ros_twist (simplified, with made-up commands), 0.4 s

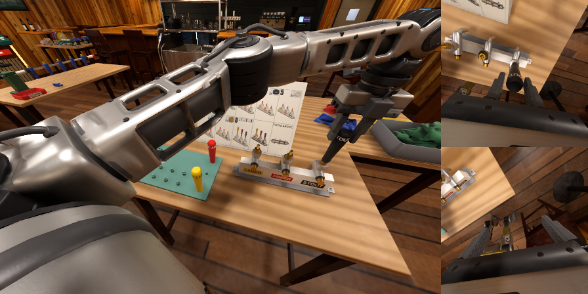R 377 -281 311, 0 0 -100, 0 -100 0, 110. L 534 -42 222, 0 0 -100, 37 -93 0, 40. Base. Head 34 42. Camera 109 47 456, 61 42 -67, 57 -82 0

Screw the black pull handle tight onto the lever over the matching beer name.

right_twist: {linear: {x: 0.000, y: 0.000, z: 0.000}, angular: {x: 0.00, y: 0.00, z: 0.00}}
right_gripper: {position: 0.110}
left_twist: {linear: {x: 0.001, y: 0.000, z: 0.001}, angular: {x: -0.01, y: -0.01, z: 1.91}}
left_gripper: {position: 0.040}
cmd_vel: {linear: {x: 0.000, y: 0.000}, angular: {z: 0.000}}
head: {pan: 0.00, tilt: 0.00}
